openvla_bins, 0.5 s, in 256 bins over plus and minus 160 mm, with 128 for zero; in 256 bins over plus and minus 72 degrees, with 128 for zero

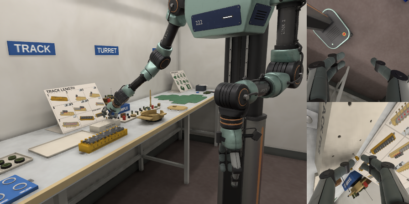R -306 93 1455, -51 53 68, -82 -53 -21, 14, tips 0 -16 145, 12 15 147, -12 15 146. L 226 211 639, 6 97 22, -6 22 -97, 62, tips 0 40 146, 12 -39 147, -12 -39 147. Base. Camera 441, -3 -98 -20

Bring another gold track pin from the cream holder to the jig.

128 130 129 128 128 128 30 128 128 128 128 128 128 128 128 128 128 128 128 128 128 128 124 128 128 128 128 128 128 128 128 128 128 128 128
